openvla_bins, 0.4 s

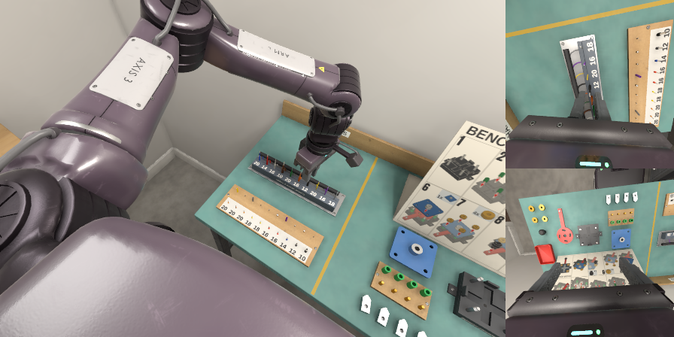R 533 124 303, 0 58 81, -82 -47 33, 110. L 158 16 668, 0 58 81, -75 54 -38, 17. Base. Head 35 54. Camera 642, 0 -58 -81

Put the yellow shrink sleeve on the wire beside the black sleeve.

128 128 128 128 128 128 255 87 121 117 128 128 128 40 128 128 128 128 128
